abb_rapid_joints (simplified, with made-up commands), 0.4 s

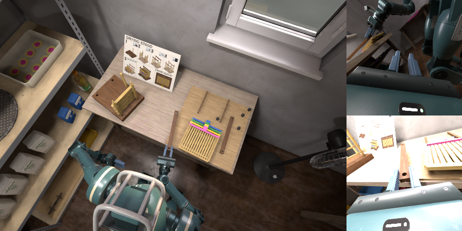R joints 9 14 -67 117 126 59 -115, 403 49 559, 94 29 -15, 30 -96 -1, 26. L joints 31 64 -122 70 23 89 127, 167 298 393, 17 -98 4, -58 -13 -81, 23. Torso joints 346. Base. Camera 179 -98 1850, 31 16 -93, 47 -88 0
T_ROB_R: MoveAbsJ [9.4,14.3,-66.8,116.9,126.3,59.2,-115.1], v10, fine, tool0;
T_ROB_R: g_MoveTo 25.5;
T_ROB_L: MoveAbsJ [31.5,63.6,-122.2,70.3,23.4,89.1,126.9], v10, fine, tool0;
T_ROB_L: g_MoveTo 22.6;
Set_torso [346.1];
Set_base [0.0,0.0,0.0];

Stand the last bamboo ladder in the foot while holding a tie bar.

T_ROB_R: MoveAbsJ [8.7,29.2,-72.6,127.3,129.3,44.8,-112.1], v200, fine, tool0;
T_ROB_R: g_MoveTo 0.0;
